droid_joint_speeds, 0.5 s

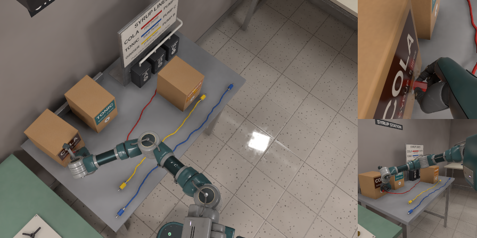R joints 72 34 -86 69 -137 82 -7, 705 -260 65, 66 5 -75, -36 -85 -37, 0, tips 12 50 117, 14 75 125, 7 45 63, -10 43 56, -22 42 51. Torso joints 761. Base. Camera 213 117 1665, 3 -41 -91, -96 -27 9

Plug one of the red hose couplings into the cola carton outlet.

[-0.01, 0.02, 0.00, 0.03, 0.00, 0.01, 0.02, 1.00, 0.000, 0.004, -0.003, 0.000, 0.004, 0.004, 0.000, 0.000, 0.000, 0.000, 0.000, 0.000, 0.000, 0.000, 0.000, 0.000, 0.000, 0.000, 0.000]
